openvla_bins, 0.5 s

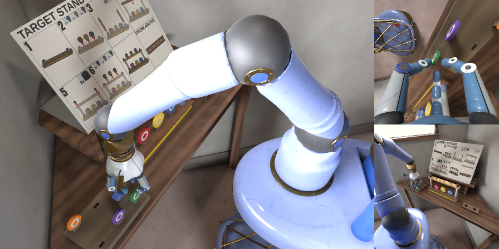R -143 161 828, 2 66 75, -85 -39 36, 23, tips 0 -20 147, 17 10 146, -17 10 147. Base. Camera 1620, -1 -66 -75

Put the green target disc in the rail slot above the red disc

128 137 138 128 128 128 39 128 130 128 126 127 128 131 126 128 128 128 128
